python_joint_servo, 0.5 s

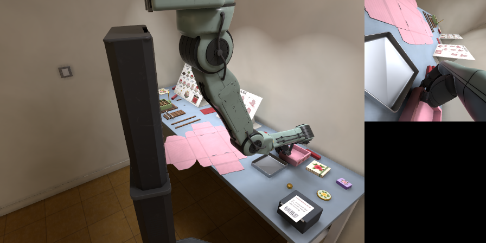R joints -13 22 62 42 -70 -115, 615 261 41, 38 14 -91, -34 94 0, 1, tips 19 44 149, 31 64 150, 7 65 149, -13 49 71. Torso joints 784. Base. Camera -96 -574 824, 15 85 -50, 98 -20 -5
arm.servo_j([-0.232, 0.376, 1.082, 0.739, -1.226, -2.001])
arm.gripper.move(0.001)
arm.move_thumb(0.019, 0.044, 0.149)
arm.move_index(0.031, 0.064, 0.150)
arm.move_middle(0.007, 0.065, 0.149)
arm.move_ring(-0.013, 0.049, 0.071)
torso.move(0.784)
base.move(0.000, 0.000, 0.000)

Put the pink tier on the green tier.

arm.servo_j([-0.232, 0.360, 1.190, 0.718, -1.294, -1.937])
arm.gripper.move(0.000)
arm.move_thumb(0.022, 0.069, 0.139)
arm.move_index(0.028, 0.052, 0.146)
arm.move_middle(0.007, 0.056, 0.145)
arm.move_ring(-0.014, 0.051, 0.068)
